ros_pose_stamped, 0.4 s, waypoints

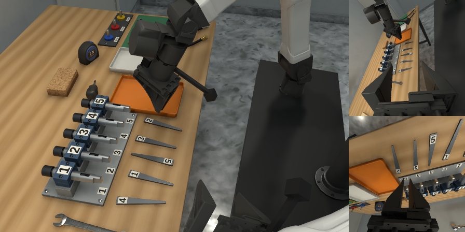R 391 -77 97, 38 5 -92, 23 96 15, 13. L 194 194 209, 48 -76 -44, -84 -24 -49, 75. Camera 195 478 662, 19 -68 -71, -96 -29 1
right_pose: {position: {x: 0.3913, y: -0.0769, z: 0.0973}, orientation: {x: 0.127, y: 0.972, z: 0.051, w: 0.189}}
right_gripper: {position: 0.0130}
left_pose: {position: {x: 0.1941, y: 0.1935, z: 0.2089}, orientation: {x: 0.597, y: -0.604, z: 0.516, w: 0.115}}
left_gripper: {position: 0.0750}

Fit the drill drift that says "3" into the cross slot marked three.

right_pose: {position: {x: 0.4147, y: -0.0498, z: 0.0802}, orientation: {x: 0.067, y: 0.950, z: 0.024, w: 0.304}}
right_gripper: {position: 0.0080}
